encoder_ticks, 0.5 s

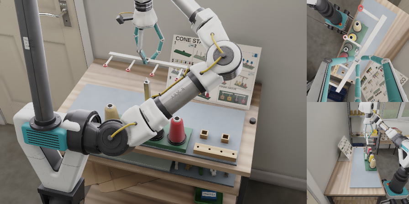R joints 144 50 -96 99 -58 111 -121, 449 -195 354, 1 0 -100, 100 -9 1, 23, tips 0 -18 199, 15 9 200, -15 9 200. Torso joints 198. Base. Camera -555 -522 1103, 70 22 -68, 26 -96 -4
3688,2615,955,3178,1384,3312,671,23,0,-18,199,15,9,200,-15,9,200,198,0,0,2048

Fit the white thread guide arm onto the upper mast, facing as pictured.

3634,2650,937,3273,1345,3236,668,9,0,-4,195,-3,-3,193,2,-2,192,198,0,0,2048
